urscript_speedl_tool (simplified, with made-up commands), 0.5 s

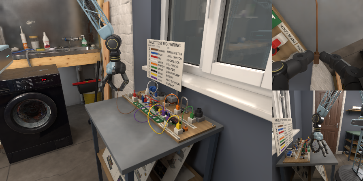R -120 357 970, 2 100 9, -100 1 9, 8, tips 0 -19 175, 30 105 171, 0 13 178, -30 106 171. Base. Camera 447, -1 36 93, 100 2 0

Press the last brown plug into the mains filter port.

speedl(in_tool([-0.064, -0.108, 0.037, 0.02, -0.08, 0.35]), a=5)
rq_move(255)
set_thumb([0.000, 0.000, 0.000])
set_index([0.000, 0.000, 0.000])
set_middle([0.000, 0.000, 0.000])
set_ring([0.000, 0.000, 0.000])
set_base([0.000, 0.000, 0.000])
